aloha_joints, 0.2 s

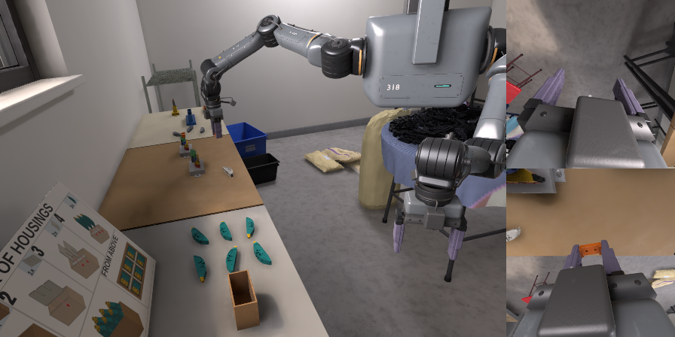R joints 61 133 -104 81 -57 24 92, -76 -776 100, 0 -1 -100, -75 -66 1, 39. L joints 35 -15 -27 77 11 -114 20, 547 -20 73, 0 0 -100, 0 -100 0, 94. Torso joints 419. Base. Camera 1158 -165 532, -85 -31 -41, -31 95 -8
[0.613, -0.253, -0.478, 1.338, 0.199, -1.997, 0.349, 1.00, 1.065, 2.321, -1.809, 1.413, -0.993, 0.418, 1.601, 0.41, 0.419, 0.000, 0.000, 0.000]

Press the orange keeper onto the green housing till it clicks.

[0.613, -0.254, -0.477, 1.337, 0.199, -1.997, 0.349, 1.00, 1.034, 2.260, -1.698, 1.404, -1.066, 0.412, 1.721, 0.31, 0.419, 0.000, 0.000, 0.000]
